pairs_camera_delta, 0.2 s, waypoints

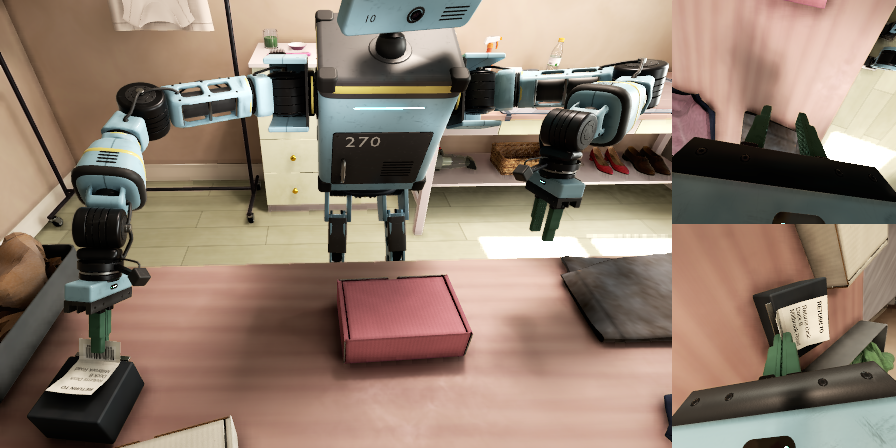R -417 213 676, -6 100 8, -7 8 -100, 0. L 428 13 796, 0 90 43, -8 -43 90, 36. Base. Camera 687, 1 -79 -61

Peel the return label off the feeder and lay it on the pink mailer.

R: position x=-1 y=+4 z=+2 rotation rx=+0.3 ry=+0.0 rz=-0.2 grip=-1 | L: position x=-1 y=+1 z=-1 rotation rx=+0.0 ry=+0.0 rz=+0.0 | base forward=+0 left=+0 turn_left=+0.0
